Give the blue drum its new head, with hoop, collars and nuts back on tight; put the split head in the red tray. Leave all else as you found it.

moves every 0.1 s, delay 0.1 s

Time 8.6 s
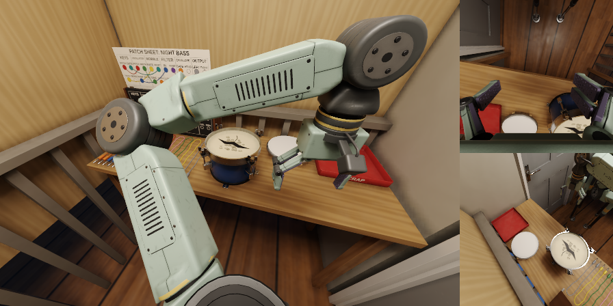C539 R543567303500600500400500507120e458537308 E505539

hold
R500497500
R500490500e500491500
R500483500e500482500
R500479500e499477500
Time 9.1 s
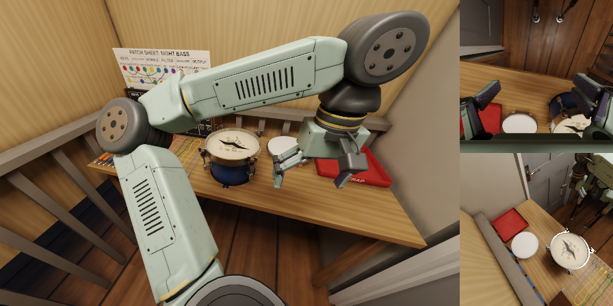C539 R543567303500600500400500508120e458537308 E505539

R500483500e499481500
R500490500e500489500
hold
hold
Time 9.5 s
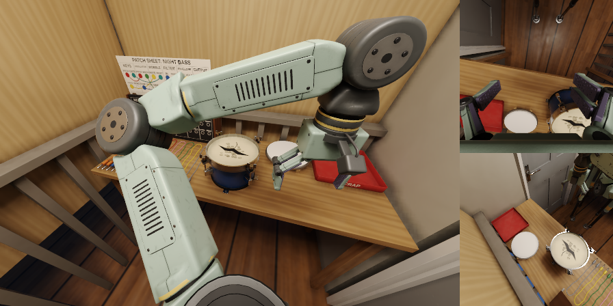C539 R543568303500600500400500507120e458537308 E505539

hold
E488500
R500500500 E463500
E435501
E420501
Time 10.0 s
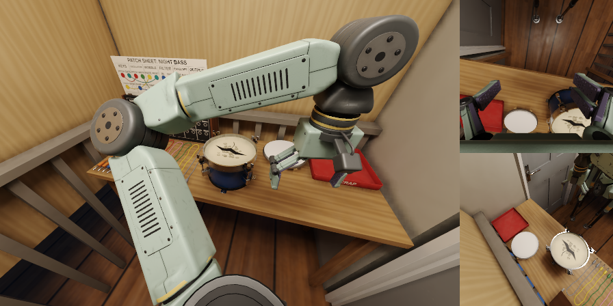C539 R537567305500600500400500500120e452537305 E500539

E429501
hold
hold
hold
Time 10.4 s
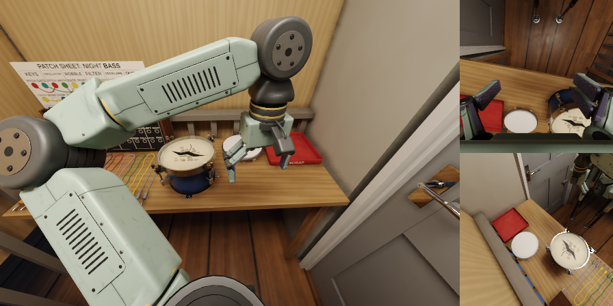C539 R514567312500600500404500473120e432537288 E484539

hold
hold
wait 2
R496503504500495500460
R490506509500489500460
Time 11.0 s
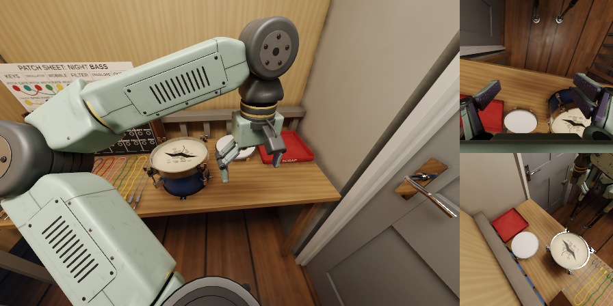C539 R513567313500600500404500471120e431537287 E484539

R480512518500479500460
R472517526500469500460
R463523534500460500460
R459524537500456500460
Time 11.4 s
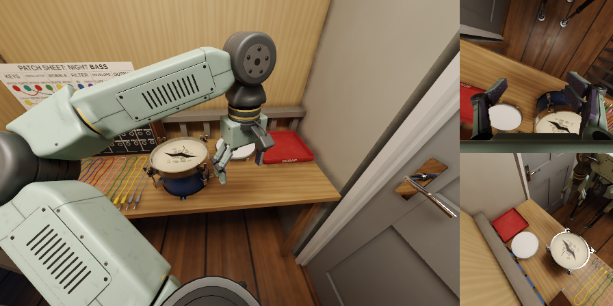C539 R504573321500600499420500440094e426538280 E484539

R457521540501453500460e488509487
R456517541501452501460e491508491
R458512538501455501460
R464507533501460501460e498500496
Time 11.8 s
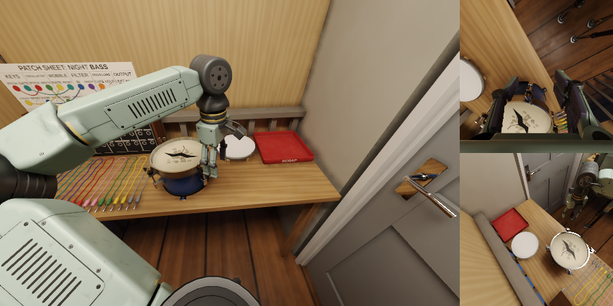C539 R486581337500600499473499404057e423540275 E484539

R475502524501471500468e497508504
R484501516501482500500e497509505
R492500508501491501500
hold
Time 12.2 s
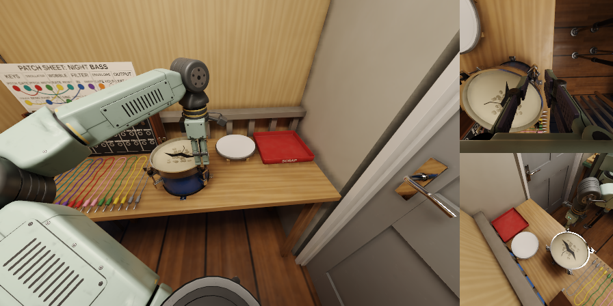C539 R476583346501600500510500401021e422543277 E484539

hold
hold
R500506500500501500500
R500513499
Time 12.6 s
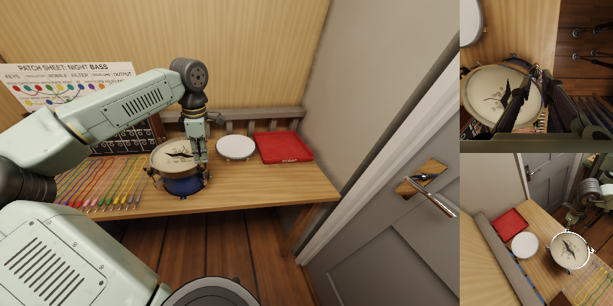C539 R476584346500600500511500401021e422543277 E484539

R499517499500502499500
R499516500
R500510500500501500500
hold
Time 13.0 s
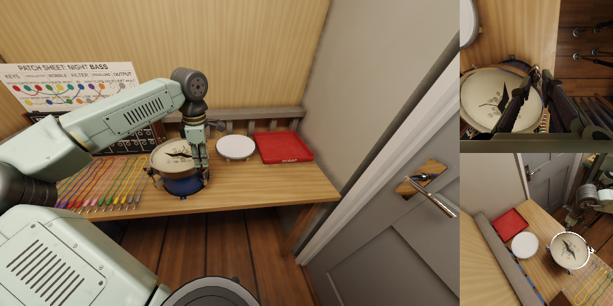C539 R476590346500600500509500400020e420546276 E484539

hold
R500499500500500500480
R499500500
hold
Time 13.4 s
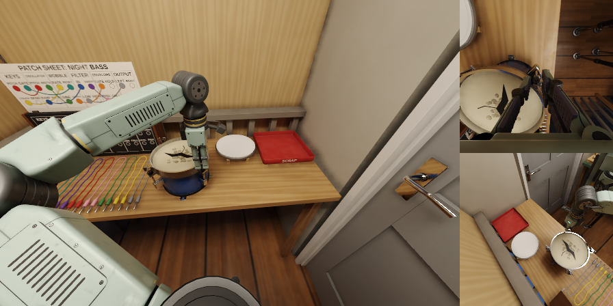C539 R476590346500600500509500400017e420546277 E484539

R500501500
hold
hold
hold
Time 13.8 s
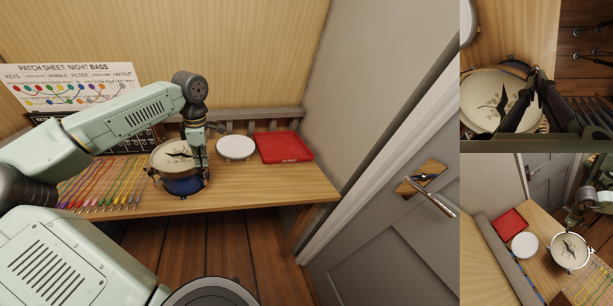C539 R476590346500600500509500400004e420546277 E484539

hold
hold
hold
R500500500500497500500
R500500500500478500500
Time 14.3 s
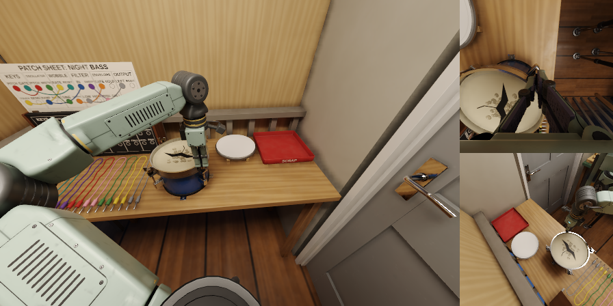C539 R476590346500600500510500401003e420546276 E484539

R500500500500456500500e501495497
R500500500500444500500e502493497
R500500500500442500500e501499500
R500500500500442500500e501498499
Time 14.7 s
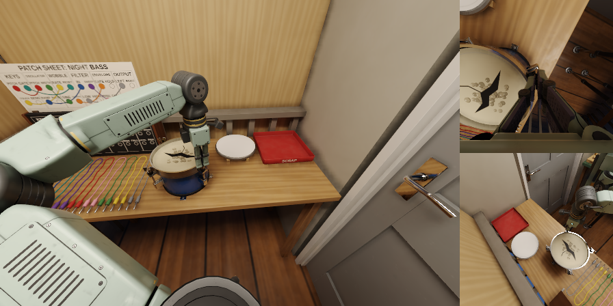C539 R476590346500600500564500423003e421544275 E484539

R500500500500446500514e499503501
R500500500500465500500
R500500500500485500500
hold
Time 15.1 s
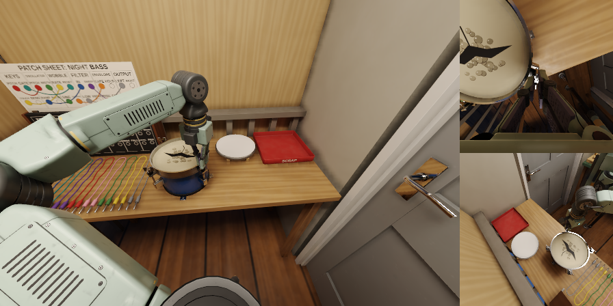C539 R476590346500600500597500474013e421544275 E484539

hold
hold
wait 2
R499493501500501500500
R496486504500504500500
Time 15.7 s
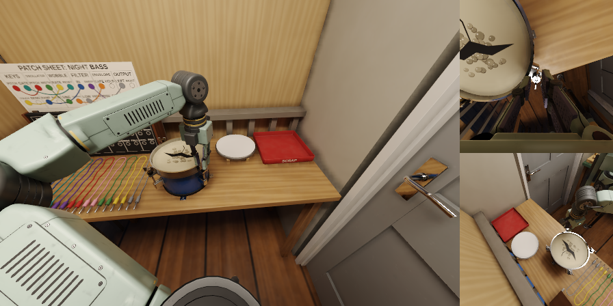C539 R475588346500600500597500474020e421543275 E484539

R486485513500511500500
R474490523500519500500
R461496533500527500500
R454499538500532500500
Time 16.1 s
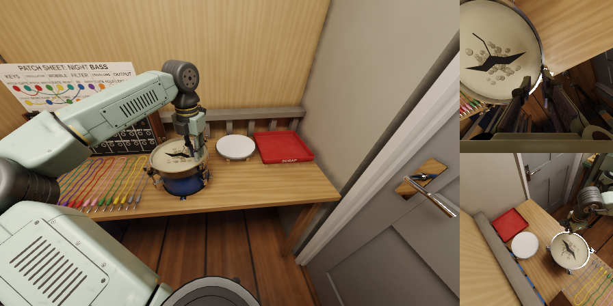C539 R463584356501600500584499446020e421546279 E484539

R449500542500535500500
R450501542501535501500
R449501543501536501500
R451501541501535501500
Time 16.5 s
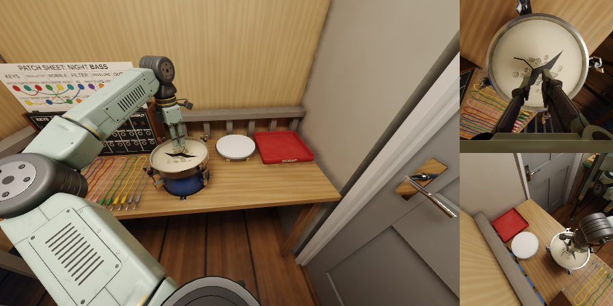C539 R445584371501600499554499416020e424552288 E484539

R452500540501534501500
R458500536501530501500
R470500526501522501500
R481499517502514502500
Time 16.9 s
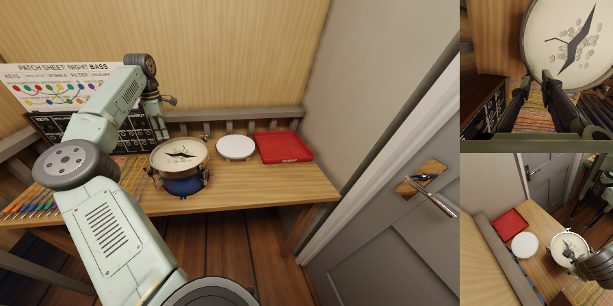C539 R428585385502600499515498401020e433553301 E484539

R490499509502507502500
hold
hold
hold
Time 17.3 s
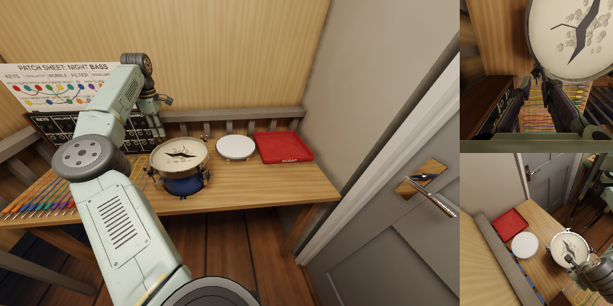C539 R426585387500600500509500400020e434553302 E484539

R500504500
R500510499
R499513499
R499512499
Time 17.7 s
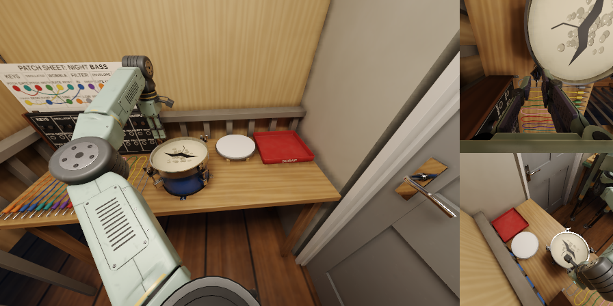C539 R426588387500600500509500400020e433555301 E484539

R500508500
hold
hold
R500499500500501500480
R500500500
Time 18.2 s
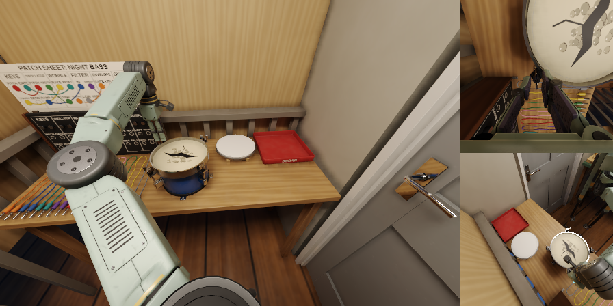C539 R426590387500600500509500400020e432556301 E484539

R500501500500500500500
hold
hold
hold
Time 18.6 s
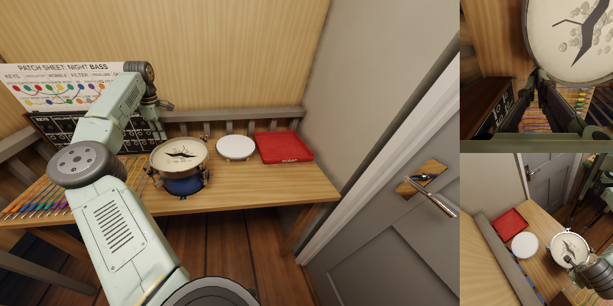C539 R426590387500600500509500400004e432556301 E484539

hold
hold
hold
hold
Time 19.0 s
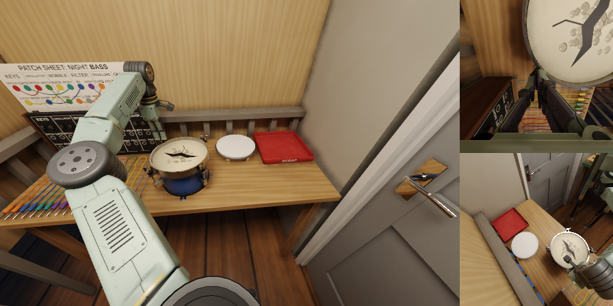C539 R426590387500600500509500400003e432556301 E484539

R500500500500497500500
R500500500500478500500
R500500500500457500500
R500500500500444500500
R500500500500442500500
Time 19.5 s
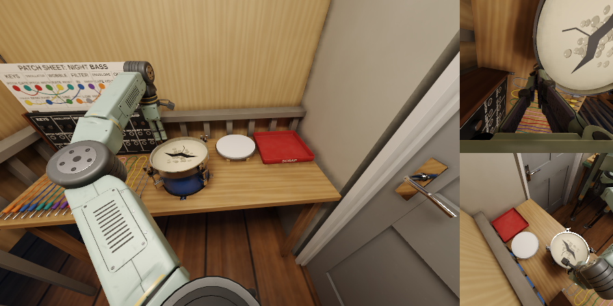C539 R426590387500600500546500411003e432555301 E484539

R500500500500441500500
R500500500500447500514
R500500500500465500500
hold
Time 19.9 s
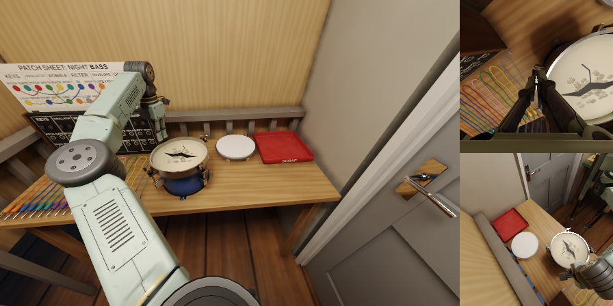C539 R426590387500600500596500472010e432555301 E484539

hold
R500500500500500500500
hold
hold
hold
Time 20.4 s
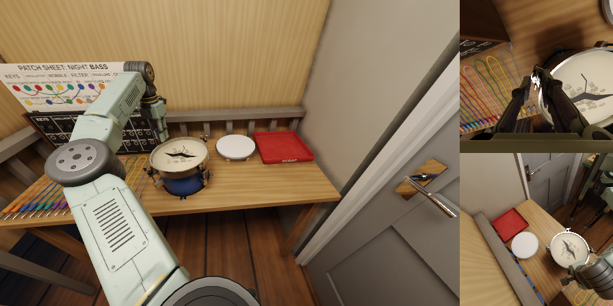C539 R426590387500600500597500474020e432555301 E484539

R500493498500501500500
R500486495500504500500
R501484484500512500500
R503489471500522500500
R504495455500534500500
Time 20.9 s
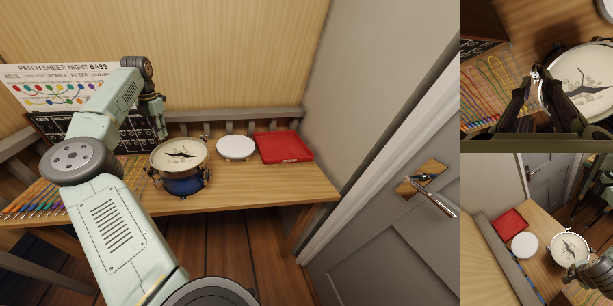C539 R426585381500600500591500459020e428552295 E484539

R505498445500542500500e466497446
R505500439499546499500e469499441
R505500439499546499500e476496442
R505501443499544499500e482495446
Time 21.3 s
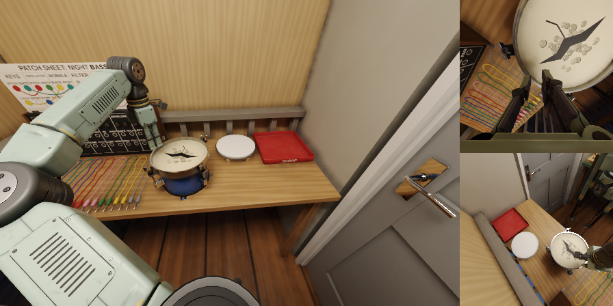C539 R428584361499600501558501418020e416551272 E484539

R505500450499538500500e487498455
R504500465499527499500
R502501479498517499500
R501501490498509499500
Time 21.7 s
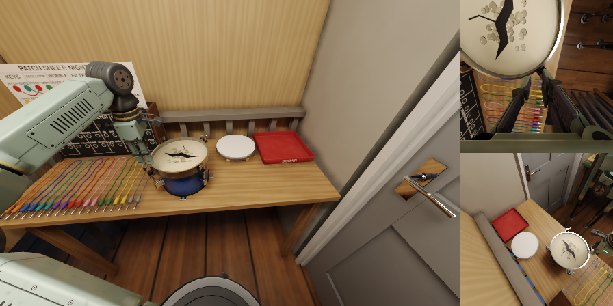C539 R430584343500600501514501401020e412552258 E484539

hold
hold
hold
R500505500
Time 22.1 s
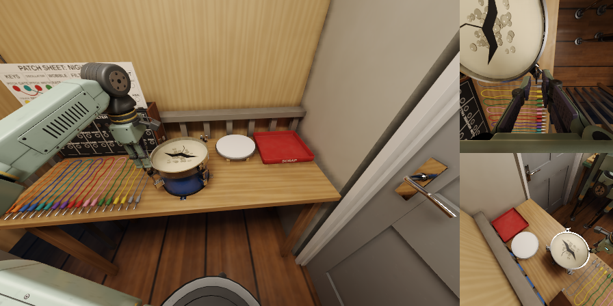C539 R430585341500600500509500400020e412552257 E484539

R500510500
R500513500e499502496
R500513500500500500480e500498495
R500508500
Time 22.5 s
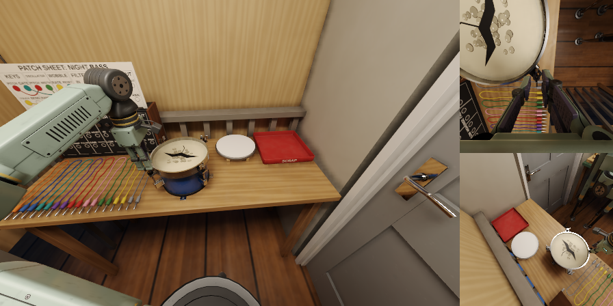C539 R430589341500600500509500400020e412552256 E484539

R499503500
hold
R500501500500497500500
R500500500501478500500
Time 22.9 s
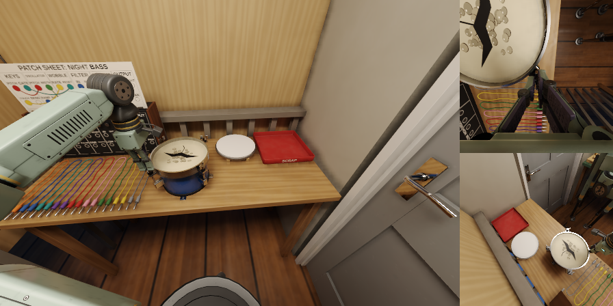C539 R430590341500600500510500400004e412552256 E484539

R500500500501457500500
R500500500500444500500
R500500500500442500500
R500500500500442500500
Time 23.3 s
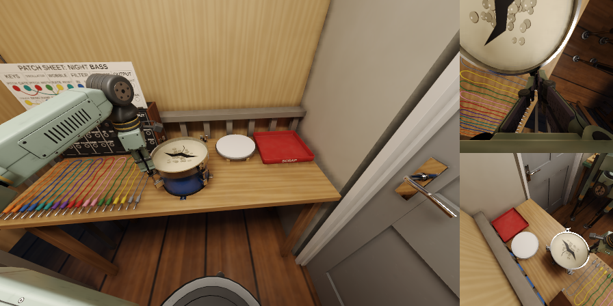C539 R430590341500600500564500423003e413547254 E484539

R500500500500446500514e503493498
R500500500500464500500
Re498504501
hold
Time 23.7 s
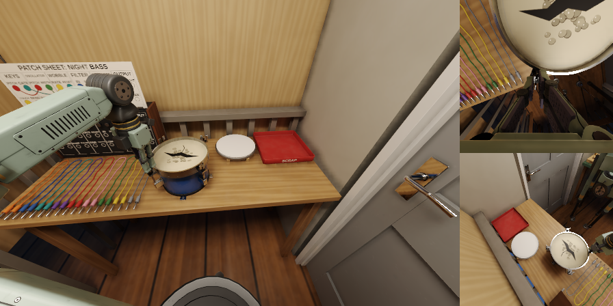C539 R430590341500600500597500474016e414545253 E484539

R500500500500500500500
R500497500
R500494500
R500492500
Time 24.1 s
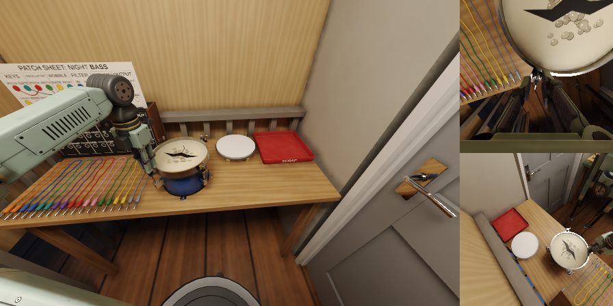C539 R430589341500600500597500475020e414545254 E484539

R500493500
R500496500
hold
hold
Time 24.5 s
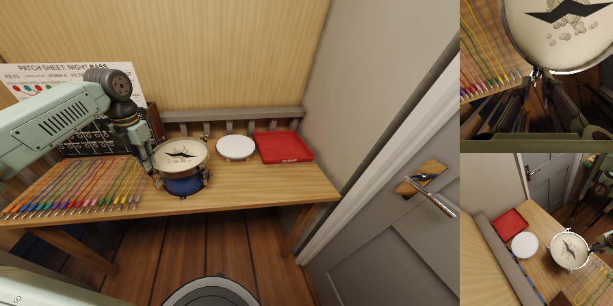C539 R430587341500600500597500474020e415544254 E484539

R490500506500500500480
R481501510
R485507509
R494511501
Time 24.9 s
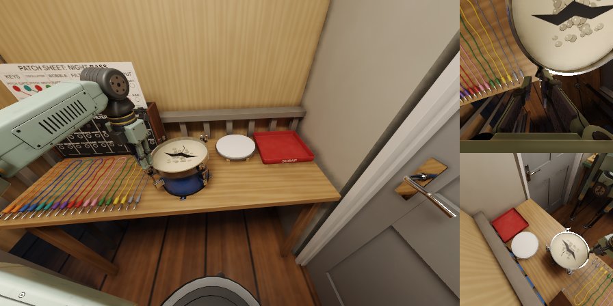C539 R425587344500600500597500474011e414545256 E484539

R495508481500503500500
R493503465500506500500
R509500469500507500500
R528499486500507500500
